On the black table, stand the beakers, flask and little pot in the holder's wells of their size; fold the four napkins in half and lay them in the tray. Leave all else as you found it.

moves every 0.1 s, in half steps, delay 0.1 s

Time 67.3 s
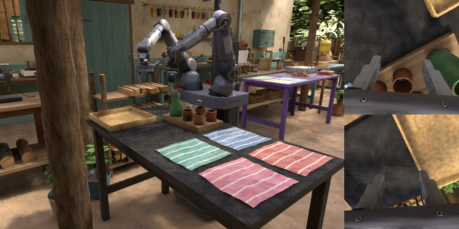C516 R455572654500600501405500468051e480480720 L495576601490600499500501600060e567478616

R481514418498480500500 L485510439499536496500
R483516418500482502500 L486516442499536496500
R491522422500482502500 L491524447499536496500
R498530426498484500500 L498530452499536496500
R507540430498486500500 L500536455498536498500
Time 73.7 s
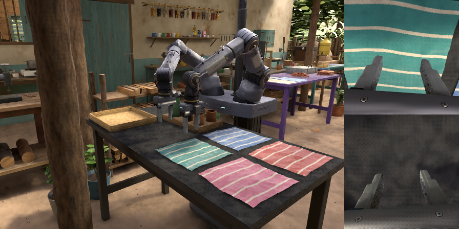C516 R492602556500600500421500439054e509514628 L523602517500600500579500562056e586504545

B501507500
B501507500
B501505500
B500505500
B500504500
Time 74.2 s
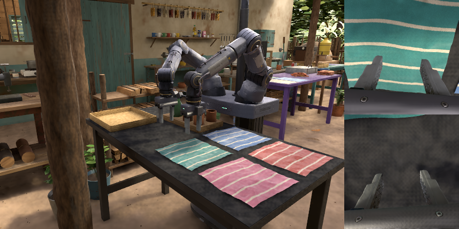C516 R494602553500600500421500439054e510514625 L525602514500600500579500562056e587504542

hold
B501502500
hold
hold
hold
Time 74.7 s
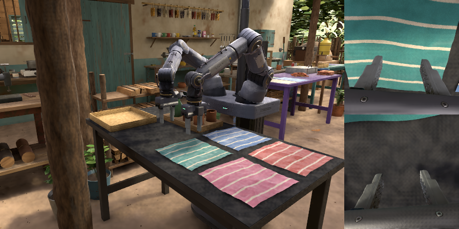C516 R494602552500600500421500439054e511515624 L525602513500600500579500562056e588504541

hold
hold
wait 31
B500500503
B500499507
B500499506
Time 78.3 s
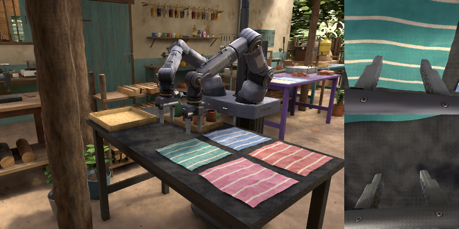C516 R495602552500600500421500438054e511515623 L526602513500600500578500562056e589504541

hold
hold
hold
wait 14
R502498498 L502498498
R511500488 L511500486
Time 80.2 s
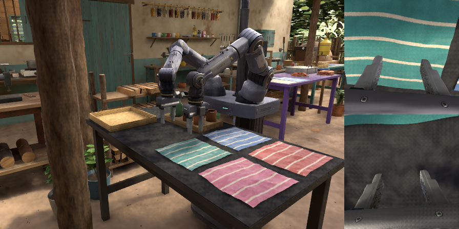C516 R495602551500600500422500438054e511515623 L527602512500600500578500563056e589504541

R523500472498500500500 L523502468
R533502452497500497500 L536502447
R542504440497500497500 L546502432
R542504438497500497500 L548502431
R542502442497500497500 L545502434
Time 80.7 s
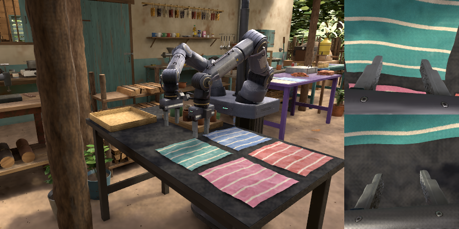C516 R503602540502600498422500438054e518523614 L535602500500600500578500563056e594507536

R530502455496500499500 L534502450500502500500
R523502470 L524500466
R511500486498500500500 L511500486
hold
L500498502
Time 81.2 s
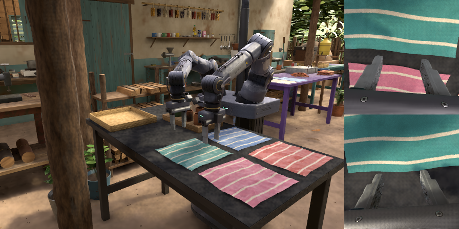C516 R509603531503600496422500438054e524530608 L542603490500600500578499562056e597510534

hold
L500500502
R502512502 L501512504
R500528502 L499528504
R499546504 L499546506
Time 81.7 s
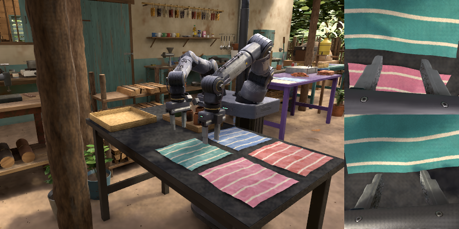C516 R509605531503600496422500438054e524531608 L542605490500600500578499562056e596511533

R500558502 L499558506
R502560502 L499560506
R502554502 L499554506
R500542502 L499540506
R500528502 L499528504
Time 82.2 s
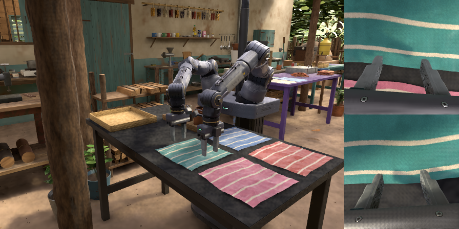C516 R509620531503600496422500438054e524540607 L541620491501600500578499562056e593519531

R502518502 L500518502
R502512502 L500512502
R502510502 L502508500
R500508502 L502506500
R502506502 L502506502
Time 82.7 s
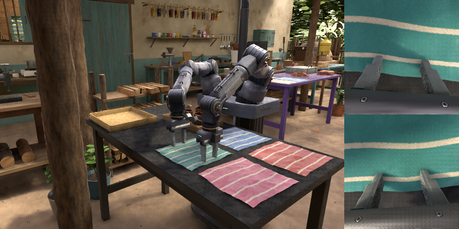C516 R509624531503600496422500438054e524543606 L541624491500600500578499562056e592522530

R502504502 L500506502
hold
R502502502 L502502502500500500497
hold
hold
L502502502500500500509
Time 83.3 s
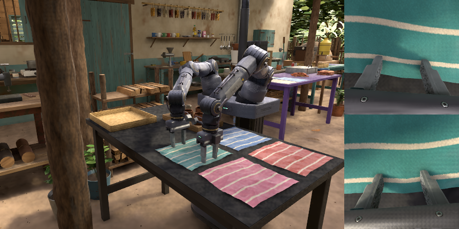C516 R509625531503600496422500438054e525544606 L541625491500600500578500562056e592522530

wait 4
R502502502500500500494 L502502502500500500493
hold
hold
L502502502500500500504
hold
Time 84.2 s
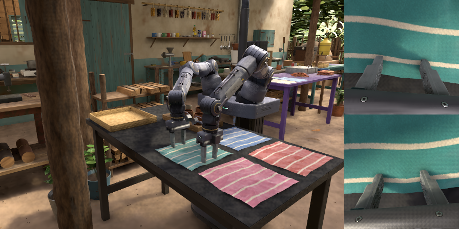C516 R508625531503600496422500438048e525544606 L541625491500600500578500562048e592522530

hold
R501502504500500500493 L502502502500500500493
hold
hold
hold
